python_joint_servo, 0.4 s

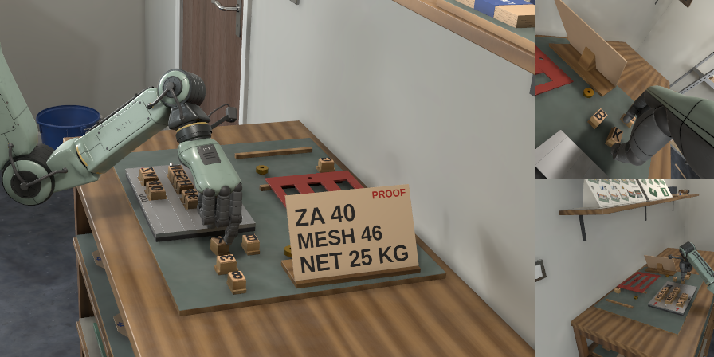R joints 33 15 115 -33 -104 42, 461 -363 65, 1 -3 -100, -2 -100 3, 30, tips 19 22 149, 20 90 150, 8 52 89, -13 49 79. Torso joints 628. Base. Camera -223 -1646 819, 47 78 -41, 87 -50 5
arm.servo_j([0.575, 0.268, 2.002, -0.571, -1.819, 0.740])
arm.gripper.move(0.030)
arm.move_thumb(0.019, 0.022, 0.149)
arm.move_index(0.020, 0.090, 0.150)
arm.move_middle(0.008, 0.052, 0.089)
arm.move_ring(-0.013, 0.049, 0.079)
torso.move(0.628)
base.move(0.000, 0.000, 0.000)

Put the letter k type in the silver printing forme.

arm.servo_j([0.571, 0.269, 1.993, -0.580, -1.821, 0.756])
arm.move_thumb(0.020, 0.022, 0.149)
arm.move_index(0.019, 0.089, 0.150)
